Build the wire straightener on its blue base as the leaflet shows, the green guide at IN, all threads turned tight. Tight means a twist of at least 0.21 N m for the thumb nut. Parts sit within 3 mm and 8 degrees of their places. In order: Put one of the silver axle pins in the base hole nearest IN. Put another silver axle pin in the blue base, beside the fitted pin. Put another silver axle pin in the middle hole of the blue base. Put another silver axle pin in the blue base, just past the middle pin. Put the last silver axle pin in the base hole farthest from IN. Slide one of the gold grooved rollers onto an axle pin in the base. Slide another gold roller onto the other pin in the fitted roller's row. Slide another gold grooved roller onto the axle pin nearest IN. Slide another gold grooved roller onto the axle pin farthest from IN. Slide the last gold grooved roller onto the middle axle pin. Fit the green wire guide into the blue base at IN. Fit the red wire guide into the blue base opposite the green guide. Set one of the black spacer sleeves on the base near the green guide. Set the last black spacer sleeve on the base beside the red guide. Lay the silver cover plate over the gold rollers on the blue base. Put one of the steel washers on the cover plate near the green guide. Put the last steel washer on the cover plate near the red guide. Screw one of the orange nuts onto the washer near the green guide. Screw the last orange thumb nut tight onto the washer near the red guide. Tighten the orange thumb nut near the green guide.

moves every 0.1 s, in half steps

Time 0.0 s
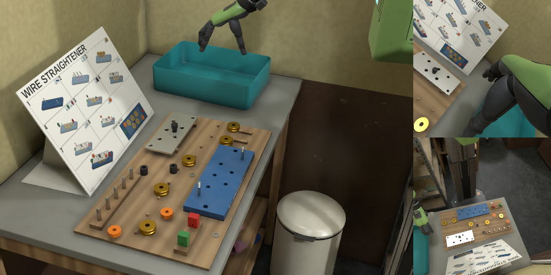C534 R516647579500600500402500518096t515488623i521606624m504606625r487607622e582539583

hold
Rm500498500
Ri498500500m500481499r500489501
Ri496500500m500456485r500458494
Ri495500500m502445462r502437467
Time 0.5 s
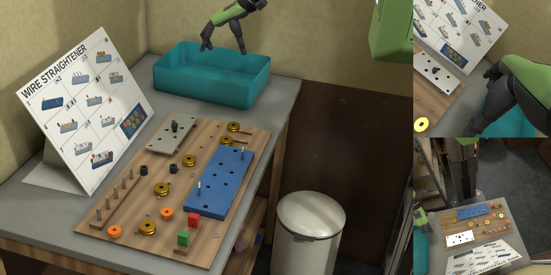C534 R516647579500600500402500518086t515488623i518605624m504572617r487577620e582539583

Rm502459456r503450448
Ri498500500m502483469r502478458
Rr501496479
Rm500499494r500499493
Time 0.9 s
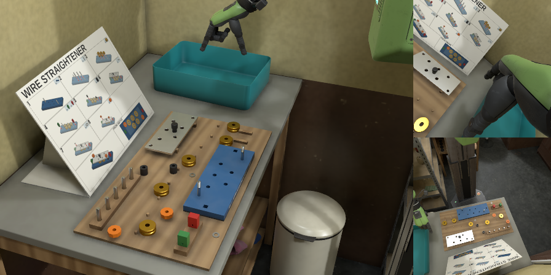C534 R516647579500600500402500518072t515488623i516605624m506544578r490540571e582539583

Rt500501500i500499500m500500496r500500495
Rt500509501i500491501m500500497
R498498499t500513501i500489501r500501498
Rt500515501i500485501
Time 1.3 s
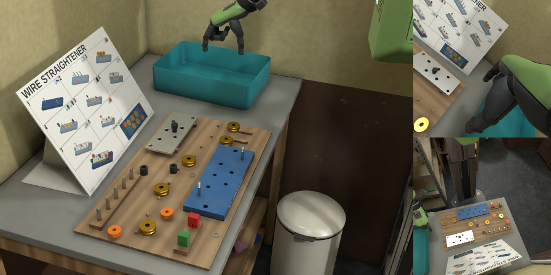C534 R516647579500600500402500518056t515498624i516595625m506544575r490540566e582539583

Rt500513500i500486500
Rt500513500i500487500
Rt500514500i500488500
Rt500513500i500488500
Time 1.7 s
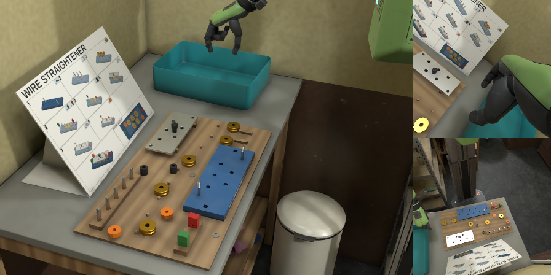C534 R516647579500600500402500518031t515515624i516578625m506544575r490540566e582539583

Rt500510500i500488500
Rt500509500i500488500
Rt500509500i500496500
R504500501501500503500t500503500i499495500
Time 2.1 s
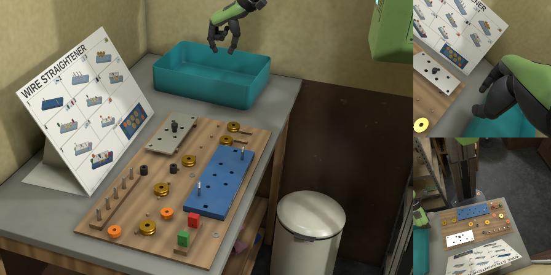C534 R516647579500600500402500518014t515526625i516567625m506544574r490540566e582539583

R505500504503502503500t500504500
R508500507503502503500t500503499i500495499
R509500510504502506500t501513497i502488497m500500497r500500497
R511500511506504507500t500501500i500501500m500500499r500499500
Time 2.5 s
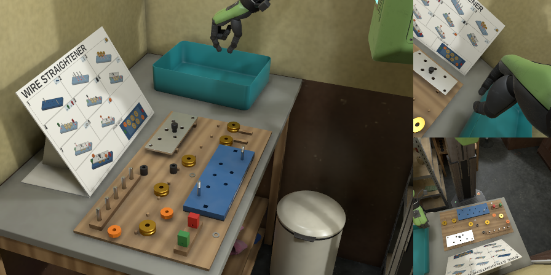C534 R517647581496600502402496520002t516534623i516558624m506544573r490540565e586541584

R513500511508504507500i499504501m500500501r500500501
R515502510508504507500
R519504512508506507500m500500501
R519504512509508510500
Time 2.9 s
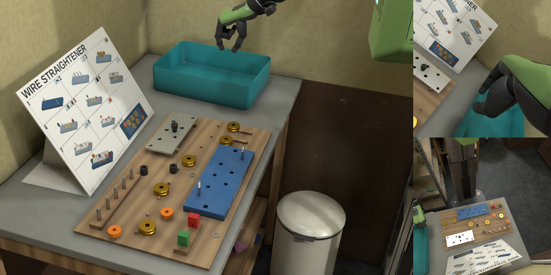C534 R520647584491599508403490523009t515530624i515564625m506544575r490540566e595547586

R520504508510508508500
R522508504512508509500
R523510501512508507500
R522512498510510506500
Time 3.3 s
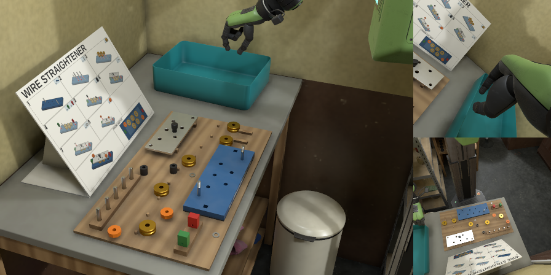C534 R525649585486598517406482528009t515529624i515564625m506544575r490540567e609558586

R522514494509510504500
R520516486509510504500
R519516479510510502500
R517518472508510501500
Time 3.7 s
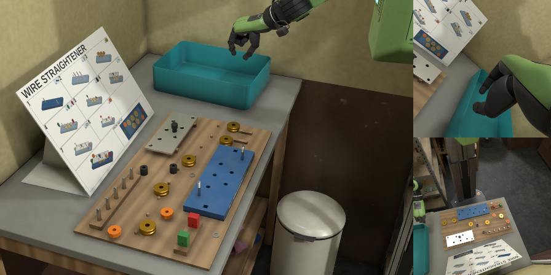C534 R529652582486596524408478533009t515529624i515564625m506544575r490540567e621574581

R514518465504510500500
R510518457503510497500
R506516451501508496500
R502516445500506494500
